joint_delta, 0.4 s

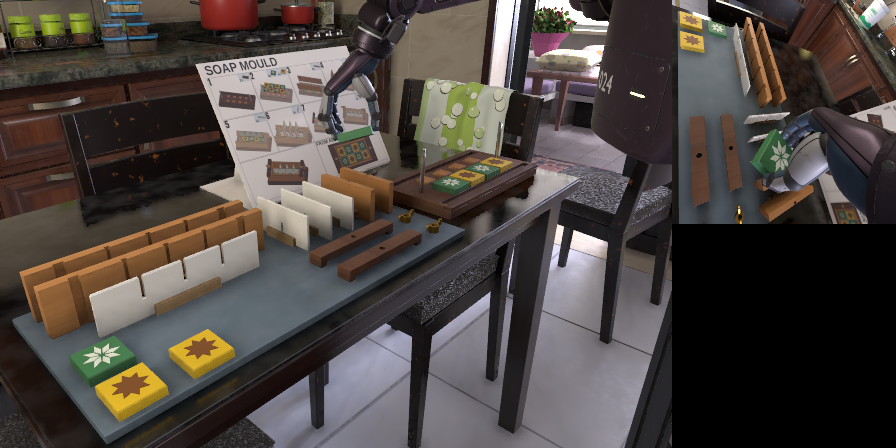R joints 67 96 -76 128 73 -61 38, 358 -344 956, -22 4 -98, 98 -1 -22, 49, tips 12 7 104, 18 69 105, 3 68 105, -10 63 101, -23 65 92. Torso joints 672. Base. Camera 349 471 1166, 4 -91 -42, -100 -4 -1

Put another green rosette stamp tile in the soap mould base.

R525650446463547542475485t501514499i500491499m500495498r500500500l500500500 B500500500
